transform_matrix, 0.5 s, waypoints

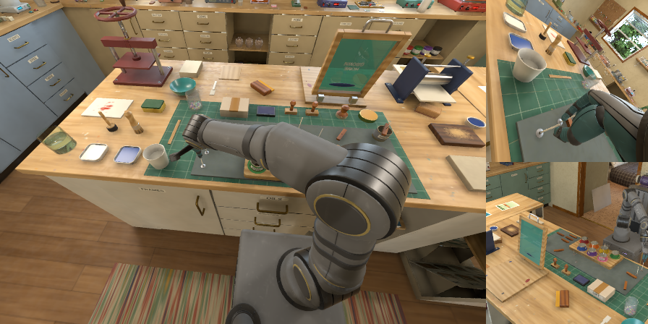R 375 355 97, 0 0 -100, 87 50 0, 7, tips 13 25 104, 13 53 105, 5 37 62. Base. Head 6 54. Camera 12 167 573, 58 6 -81, 10 -99 0
matrix: -0.501 0.866 0.003 0.375 0.866 0.501 -0.001 0.355 -0.002 0.002 -1.000 0.097; gripper: 0.007; thumb: 0.013 0.025 0.104; index: 0.013 0.053 0.105; middle: 0.005 0.037 0.062
base: 0.000 0.000 0.000
head: 0.102 0.950

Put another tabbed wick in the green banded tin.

matrix: -0.501 0.866 0.003 0.374 0.866 0.501 0.000 0.354 -0.002 0.003 -1.000 0.079; index: 0.012 0.054 0.106; middle: 0.005 0.036 0.062
